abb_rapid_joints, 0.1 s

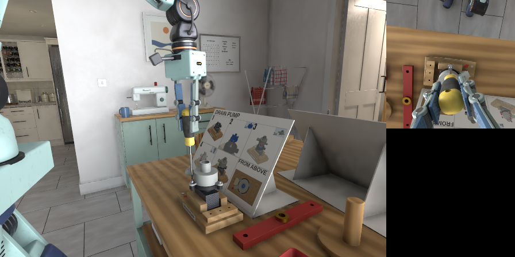R joints 8 18 19 106 -7 57 -21, 478 58 273, 0 0 -100, -57 82 0, 30. Torso joints 370. Base. Camera 362 -501 374, 22 95 -20, 97 -23 -4
MoveAbsJ [8.5,18.2,18.9,106.1,-6.7,56.7,-21.2], vmax, fine, tool0;
g_MoveTo 30.2;
Set_torso [369.7];
Set_base [0.0,0.0,0.0];

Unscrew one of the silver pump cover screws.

MoveAbsJ [3.6,17.7,13.4,106.3,-4.7,56.4,7.4], vmax, fine, tool0;
g_MoveTo 21.4;
